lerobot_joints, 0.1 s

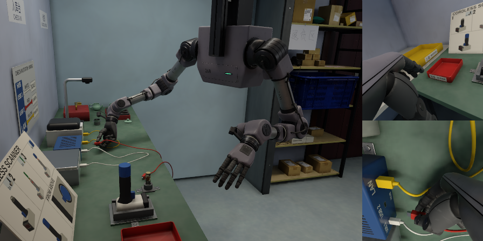R joints -15 50 95 82 -45 136, 456 -450 55, 82 54 -17, -19 -1 -98, 5, tips 14 36 124, 21 55 126, 5 56 126, -12 43 56, -28 41 51. L joints -31 11 133 -9 -45 46, 378 308 140, 43 -20 -88, -84 -46 -30, 96, tips 15 12 123, 26 -105 124, 5 -106 125, -16 -106 122, -40 -102 103. Torso joints 509. Base. Camera 1043 847 569, -64 -72 -27, -76 65 3
{"right_j1.pos": -14.9, "right_j2.pos": 49.6, "right_j3.pos": 94.6, "right_j4.pos": 82.2, "right_j5.pos": -45.0, "right_j6.pos": 136.3, "right_grip.pos": 5, "right_thumb_x.pos": 14.3, "right_thumb_y.pos": 35.8, "right_thumb_z.pos": 124.0, "right_index_x.pos": 21.1, "right_index_y.pos": 55.5, "right_index_z.pos": 126.0, "right_middle_x.pos": 5.0, "right_middle_y.pos": 55.9, "right_middle_z.pos": 125.6, "right_ring_x.pos": -11.8, "right_ring_y.pos": 42.7, "right_ring_z.pos": 55.8, "right_little_x.pos": -27.8, "right_little_y.pos": 40.6, "right_little_z.pos": 50.7, "left_j1.pos": -30.9, "left_j2.pos": 10.7, "left_j3.pos": 132.6, "left_j4.pos": -9.2, "left_j5.pos": -45.1, "left_j6.pos": 46.3, "left_grip.pos": 100, "left_thumb_x.pos": 15.0, "left_thumb_y.pos": 12.0, "left_thumb_z.pos": 123.1, "left_index_x.pos": 25.9, "left_index_y.pos": -105.4, "left_index_z.pos": 124.4, "left_middle_x.pos": 5.0, "left_middle_y.pos": -106.2, "left_middle_z.pos": 125.3, "left_ring_x.pos": -16.1, "left_ring_y.pos": -106.4, "left_ring_z.pos": 121.7, "left_little_x.pos": -39.7, "left_little_y.pos": -102.0, "left_little_z.pos": 103.2, "t1.pos": 508.9, "forward.pos": 0.0, "left.pos": 0.0, "turn_left.pos": 0.0}

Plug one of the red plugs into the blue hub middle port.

{"right_j1.pos": -13.6, "right_j2.pos": 48.9, "right_j3.pos": 93.4, "right_j4.pos": 81.9, "right_j5.pos": -46.4, "right_j6.pos": 135.7, "right_grip.pos": 0, "right_thumb_x.pos": 18.5, "right_thumb_y.pos": 64.2, "right_thumb_z.pos": 111.7, "right_index_x.pos": 20.2, "right_index_y.pos": 37.5, "right_index_z.pos": 118.5, "right_middle_x.pos": 5.0, "right_middle_y.pos": 40.9, "right_middle_z.pos": 117.6, "right_ring_x.pos": -11.6, "right_ring_y.pos": 42.7, "right_ring_z.pos": 55.7, "right_little_x.pos": -27.7, "right_little_y.pos": 40.7, "right_little_z.pos": 50.7, "left_j1.pos": -31.0, "left_j2.pos": 10.7, "left_j3.pos": 132.6, "left_j4.pos": -9.1, "left_j5.pos": -45.1, "left_j6.pos": 46.3, "left_grip.pos": 100, "left_thumb_x.pos": 15.0, "left_thumb_y.pos": 11.9, "left_thumb_z.pos": 123.1, "left_index_x.pos": 25.9, "left_index_y.pos": -105.4, "left_index_z.pos": 124.4, "left_middle_x.pos": 5.0, "left_middle_y.pos": -106.2, "left_middle_z.pos": 125.3, "left_ring_x.pos": -16.1, "left_ring_y.pos": -106.4, "left_ring_z.pos": 121.7, "left_little_x.pos": -39.7, "left_little_y.pos": -102.0, "left_little_z.pos": 103.2, "t1.pos": 509.0, "forward.pos": 0.0, "left.pos": 0.0, "turn_left.pos": 0.0}
